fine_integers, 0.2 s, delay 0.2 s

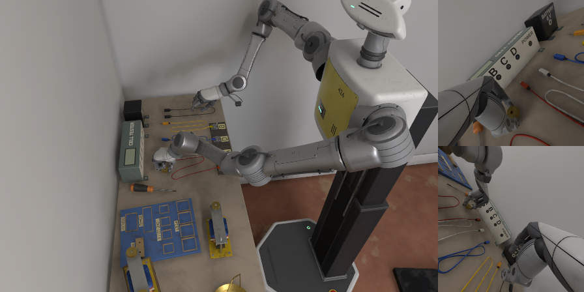R 522 -460 133, 48 -24 -84, 86 31 41, 22, tips 14 24 134, 17 77 135, 7 47 80, -11 43 71. L 694 -210 20, 2 0 -100, -94 34 -2, 10, tips 16 -33 134, 17 -71 135, 7 -47 71, -11 -44 63. Base. Camera 591 752 1109, -10 -70 -71, -99 14 0
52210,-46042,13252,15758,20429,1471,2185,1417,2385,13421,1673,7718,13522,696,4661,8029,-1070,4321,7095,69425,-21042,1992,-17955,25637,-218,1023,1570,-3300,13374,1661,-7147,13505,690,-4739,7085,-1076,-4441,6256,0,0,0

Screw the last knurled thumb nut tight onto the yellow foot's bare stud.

52212,-46018,13263,15754,20429,1464,2163,1448,2377,13420,1667,7724,13520,689,4660,7992,-1069,4320,7104,69403,-21035,8961,-17947,25641,-220,0,1659,-4533,13032,1842,-5873,13192,691,-4840,6791,-1077,-4606,6067,-3,3,2
